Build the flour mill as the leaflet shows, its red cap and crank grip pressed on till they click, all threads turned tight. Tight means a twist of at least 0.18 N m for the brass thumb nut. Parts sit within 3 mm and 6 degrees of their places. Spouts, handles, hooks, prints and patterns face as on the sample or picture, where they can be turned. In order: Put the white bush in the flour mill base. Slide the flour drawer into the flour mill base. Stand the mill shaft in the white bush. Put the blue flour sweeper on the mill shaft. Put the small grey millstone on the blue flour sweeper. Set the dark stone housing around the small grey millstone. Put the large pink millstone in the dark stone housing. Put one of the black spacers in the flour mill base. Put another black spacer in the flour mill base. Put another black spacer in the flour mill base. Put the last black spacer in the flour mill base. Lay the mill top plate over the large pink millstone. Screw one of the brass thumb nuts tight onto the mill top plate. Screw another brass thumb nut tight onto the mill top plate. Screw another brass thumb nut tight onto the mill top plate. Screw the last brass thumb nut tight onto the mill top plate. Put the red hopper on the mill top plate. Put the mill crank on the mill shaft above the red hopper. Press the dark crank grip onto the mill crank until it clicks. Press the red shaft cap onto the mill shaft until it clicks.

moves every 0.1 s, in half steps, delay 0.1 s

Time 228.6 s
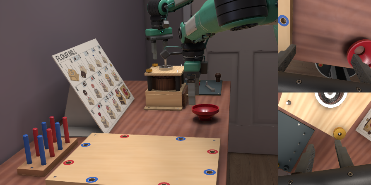C515 R518568641500600500414500450040e587492699 L539585531501600500525500597110e552507442

R544514545500434500500
R546516548500434500500
R547518551500432500500
R549520550500432500500e548512536
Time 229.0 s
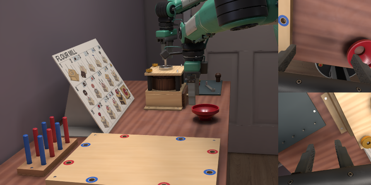C515 R528571651499600500448500415040e596495708 L539585531501600500525500597110e552507442

R549522550500434500500
R547522549500434500500
R549524551500432500500
R550526552500432500500
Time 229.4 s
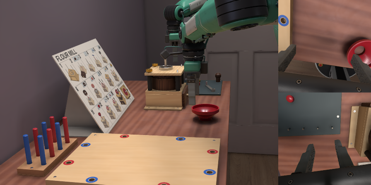C515 R537576661499600500495500400040e608499717 L539585531501600500525500597110e552507442

R551528550500434500500
R549528550500434500500e556516526
R549530551502432501500e554510521
R549532550500432500500
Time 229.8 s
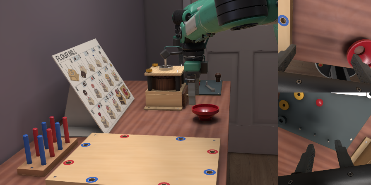C515 R548583672499600500542500409040e620503723 L540585531501600500525500597110e552507442

R549534550500432500500
R547534549500434500500
R547538549500434500500
R544538545500434500500
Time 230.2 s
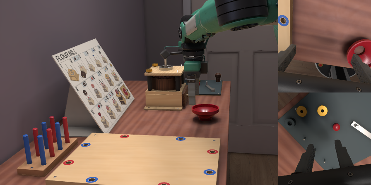C515 R558590683499600500580500441040e634507727 L540585531501600500525500597110e552507442

R540534540500440500500e542508508
R532530532502450501500
R522520521502464501500
R515514512500478500500
